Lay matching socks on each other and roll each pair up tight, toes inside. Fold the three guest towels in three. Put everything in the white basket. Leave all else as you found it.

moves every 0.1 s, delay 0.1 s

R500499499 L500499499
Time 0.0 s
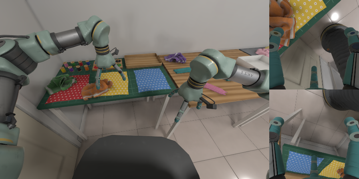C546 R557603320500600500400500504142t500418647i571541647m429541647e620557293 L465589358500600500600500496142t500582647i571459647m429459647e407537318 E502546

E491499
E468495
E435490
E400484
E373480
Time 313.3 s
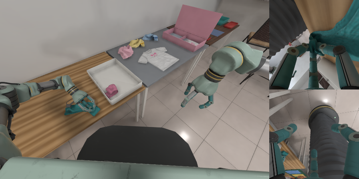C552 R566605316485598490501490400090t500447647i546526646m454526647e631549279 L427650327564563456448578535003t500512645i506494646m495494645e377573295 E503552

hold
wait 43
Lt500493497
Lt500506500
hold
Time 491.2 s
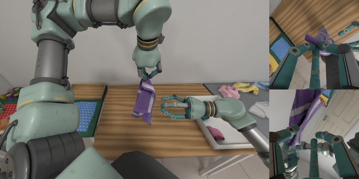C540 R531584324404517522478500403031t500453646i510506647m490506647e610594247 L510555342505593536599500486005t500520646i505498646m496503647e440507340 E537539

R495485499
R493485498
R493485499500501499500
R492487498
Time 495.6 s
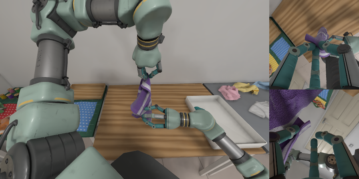C540 R511600322404518523477500403031t500453646i510506647m490506647e601605249 L510555342505593536599500486005t500520646i505498646m496503647e440507340 E537539

hold
hold
hold
hold
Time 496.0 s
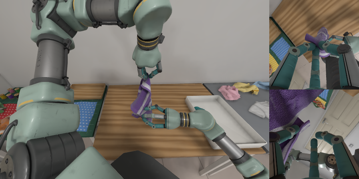C540 R511600322404518523477500403031t500453646i510506647m490506647e601605249 L510555342505593536599500486005t500520646i505498646m496503647e440507340 E537539

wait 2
R501500501
R502501504
R502501506
R502501507500499500500
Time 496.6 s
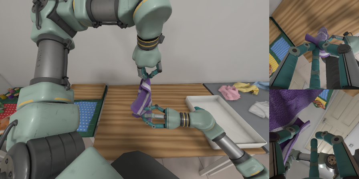C540 R511600323404518523477500403031t500453646i510506647m490506647e601605249 L510555342505593536599500486005t500520646i505498646m496503647e440507340 E537539

R502502507
R502502507
R501501505
hold
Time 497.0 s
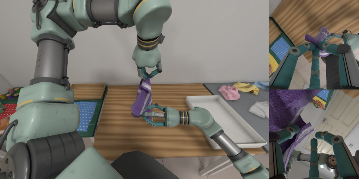C540 R512601325404518522478500403031t500453646i510506647m490506647e600604251 L510555342505593536599500486005t500520646i505498646m496503647e440507340 E537539

hold
hold
hold
hold
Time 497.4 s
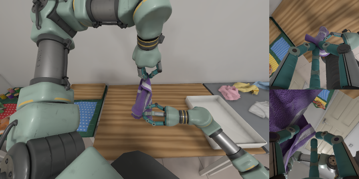C540 R512601326404518522478500402031t500453646i510506647m490506647e599604252 L510555342505593536599500486005t500520646i505498646m496503647e440507340 E537539

hold
hold
hold
hold
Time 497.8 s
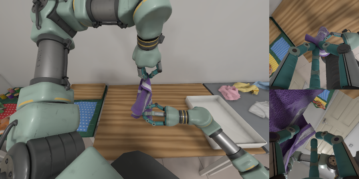C540 R512601326404518522478500403031t500453646i510506647m490506647e599604252 L510555342505593536599500486005t500520646i505498646m496503647e440507340 E537539

hold
hold
hold
hold
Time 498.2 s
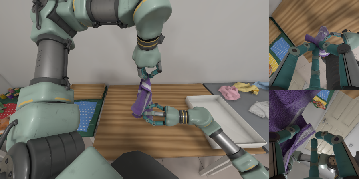C540 R512601326404518522478500403031t500453646i510506647m490506647e599604252 L510555342505593536599500486005t500520646i505498646m496503647e440507340 E537539

R501498501
R501497504
R501497507
R502496509501500501500
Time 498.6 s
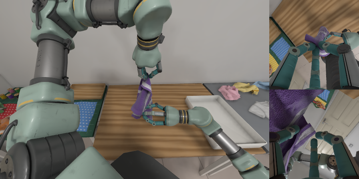C540 R512601327404518522478500402031t500453646i510506647m490506647e599604252 L510555342505593536599500486005t500520646i505498646m496503647e440507340 E537539

R503497508
R504497506
R506498503
R508498501
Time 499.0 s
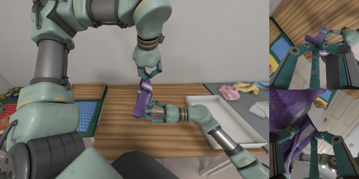C540 R513601330404517522478500402031t500453646i510506647m490506647e598603254 L510555342505593536599500486005t500520646i505498646m496503647e440507340 E537539

R510498499
R511498498
R512499497
R513499496
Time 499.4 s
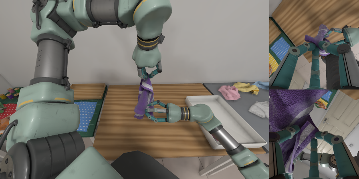C540 R515601330404517522478500403031t500453646i510506647m490506647e599603253 L510555342505593536599500486005t500520646i505498646m496503647e440507340 E537539

R514499495
R514498494
R513498494
R510498494
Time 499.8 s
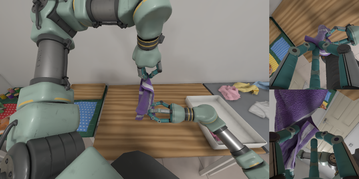C540 R519601330404517522478500403031t500453646i510506647m490506647e601602251 L510555342505593536599500486005t500520646i505498646m496503647e440507340 E537539

R507499495
hold
hold
hold
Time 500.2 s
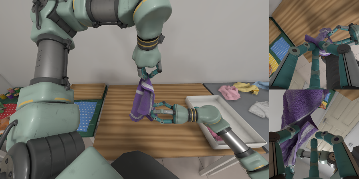C540 R522601328404517522478501403031t500453646i510506647m490506647e602602250 L510555342505593536599500486005t500520646i505498646m496503647e440507340 E537539

hold
hold
hold
hold
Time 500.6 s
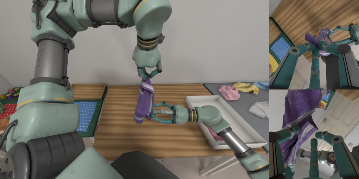C540 R522601328404517522478500402031t500453646i510506647m490506647e602602250 L510555342505593536599500486005t500520646i505498646m496503647e440507340 E537539

hold
hold
hold
hold
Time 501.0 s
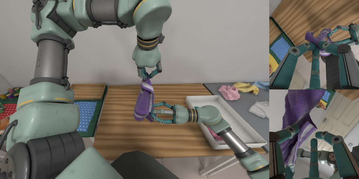C540 R522601328404517522478500403031t500453646i510506647m490506647e602602250 L510555342505593536599500486005t500520646i505498646m496503647e440507340 E537539

hold
hold
hold
hold
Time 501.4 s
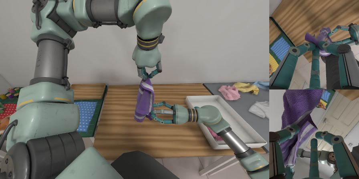C540 R522601328404517522478500402031t500453646i510506647m490506647e602602250 L510555342505593536599500486005t500520646i505498646m496503647e440507340 E537539

hold
hold
hold
hold
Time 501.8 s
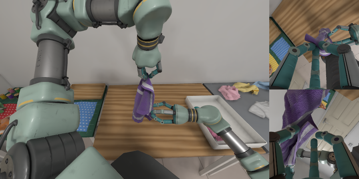C540 R522601328404517522478500402031t500453646i510506647m490506647e602602250 L510555342505593536599500486005t500520646i505498646m496503647e440507340 E537539

hold
hold
hold
hold
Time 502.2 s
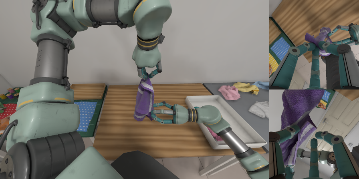C540 R522601328404517522478500402031t500453646i510506647m490506647e602602250 L510555342505593536599500486005t500520646i505498646m496503647e440507340 E537539

hold
hold
hold
hold
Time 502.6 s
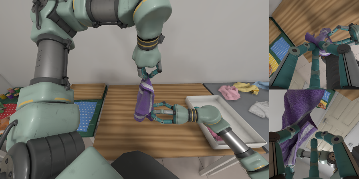C540 R522601328404517522478500402031t500453646i510506647m490506647e602602250 L510555342505593536599500486005t500520646i505498646m496503647e440507340 E537539

hold
hold
hold
hold
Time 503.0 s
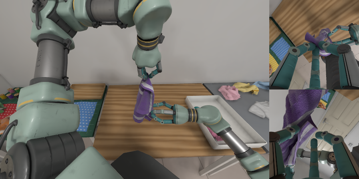C540 R522601328404517522478500402031t500453646i510506647m490506647e602602250 L510555342505593536599500486005t500520646i505498646m496503647e440507340 E537539

hold
hold
hold
hold
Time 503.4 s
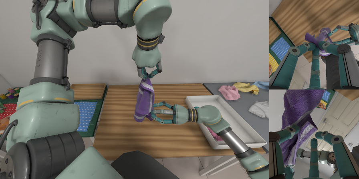C540 R522601328404517522478500402031t500453646i510506647m490506647e602602250 L510555342505593536599500486005t500520646i505498646m496503647e440507340 E537539

hold
hold
hold
hold
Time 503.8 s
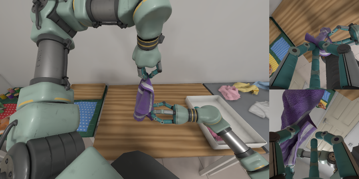C540 R522601328404517522478500402031t500453646i510506647m490506647e602602250 L510555342505593536599500486005t500520646i505498646m496503647e440507340 E537539

hold
hold
hold
hold
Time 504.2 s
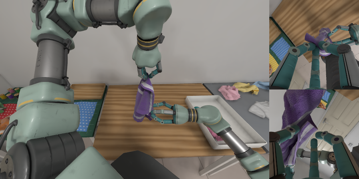C540 R522601328404517522478500402031t500453646i510506647m490506647e602602250 L510555342505593536599500486005t500520646i505498646m496503647e440507340 E537539

hold
hold
hold
hold
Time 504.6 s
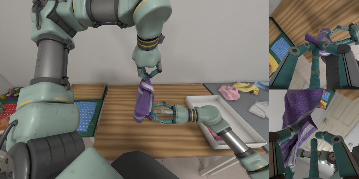C540 R522601328404517522478500402031t500453646i510506647m490506647e602602250 L510555342505593536599500486005t500520646i505498646m496503647e440507340 E537539

hold
hold
hold
hold
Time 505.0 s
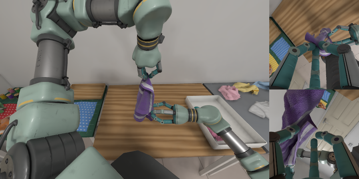C540 R522601328404517522478500402031t500453646i510506647m490506647e602602250 L510555342505593536599500486005t500520646i505498646m496503647e440507340 E537539

hold
hold
R504497498
R508496496
R514494495
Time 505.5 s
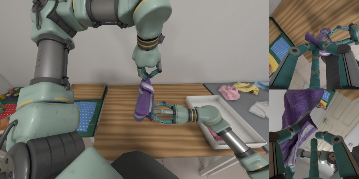C540 R522601328404517522478500402031t500453646i510506647m490506647e602602250 L510555342505593536599500486005t500520646i505498646m496503647e440507340 E537539

R518494493 L500498498
R522494492
R524494492 L500497498
R525494492 L500497498
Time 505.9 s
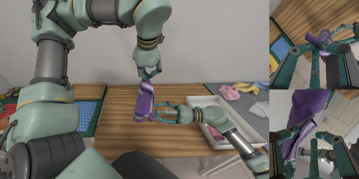C540 R527599327404517522478500403031t500453646i510506647m490506647e605601248 L510555342505593536599500486005t500520646i505498646m496503647e440507340 E537539

R524494493499500500500 L500496498
R522495494 L500496498
R520495495 L500496498
R517497496 L500496498501502501500
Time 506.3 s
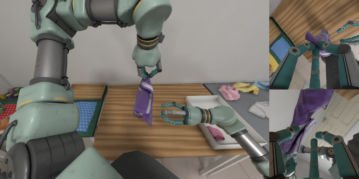C540 R534598325404517522478500403031t500453646i510506647m490506647e608599245 L509555342505593536599500486005t500520646i505498646m496503647e439506340 E537539

R514497497 L500496498501504502500
R512499498500499500500 L500496498501508503500
R512499499 L500496498501510504500
R511500499500498500500 L499495498501512505500
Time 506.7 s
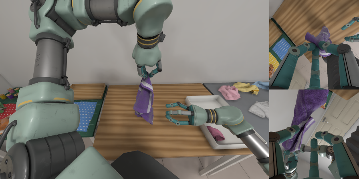C540 R539598325404517522478499402031t500453646i510506647m490506647e610598243 L509554342505593537599501483005t500520646i505498646m496503647e439506340 E537539

R510501499500498500500 L499495498501513505500
R510502499501498500500 L498495497501514505500
R509502499501498501500 L498495497501514505500
R509503500501498501500 L498494497501514505500i480510485
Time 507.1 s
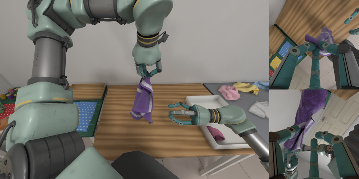C540 R543598325403517520480499402031t500453646i510506647m490506647e611597244 L509553342505593537595507470005t500520646i505498645m496503647e439505339 E537539

R509503500500497501500 L498494497501513505500
R508504501 L498494497501513506500
R508505501500498500500 L497494496501513506500
R507506501500498500500 L497493496501514506500
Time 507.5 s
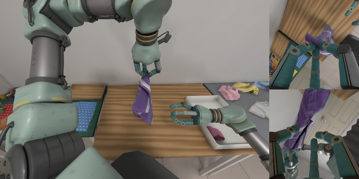C540 R546599325403516518482500402031t500453646i510506647m490506647e610596245 L509551341506593537589512457005t500520646i505498645m496503647e438503338 E537539

R507507501500498501500 L496493496501514505500
R506507501500498501500 L496492496501514505500
R505508502500498501500 L496493496501513505500
R505508502500498500500 L496492496501513505500
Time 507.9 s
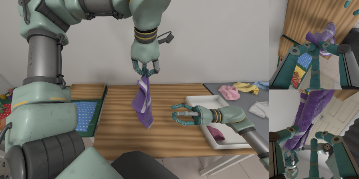C540 R548602326402515515484499401031t500453646i510506647m490506647e610596246 L507550341506593537581518444005t500520646i505498645m496503647e437502337 E537539

R504509503500498500500 L496492496501513506500
R504510503501498500500 L496492496501514506500
R503511504501498501500 L496492496501514506500
R502511504501498501500 L496492496501513505500
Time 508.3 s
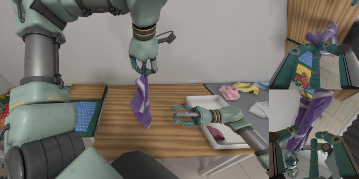C540 R549605327402515513486499401031t500453646i510506647m490506647e608596248 L506548340505593537571523433005t500520646i505498645m496503647e436501335 E537539

R501510504500498500500 L496492496501511504500
R500509503500498500500 L497493496500509504500
R500507503 L497494496500508503500
hold
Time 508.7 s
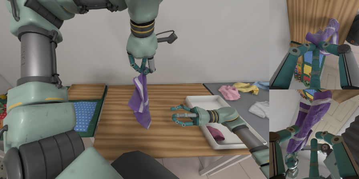C540 R550609329402514511489500401031t500453646i510506647m490506647e606596251 L505546339505593537561527425005t500520646i504498645m495503647e434500334 E537539

hold
hold
hold
hold
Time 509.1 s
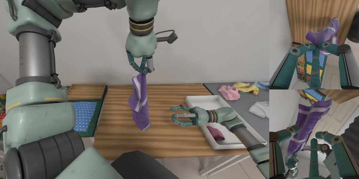C540 R550610329402514511489500401031t500453646i510506647m490506647e605595253 L505545339506593537557528422005t500520646i504498645m495503647e434499333 E537539

hold
hold
hold
hold
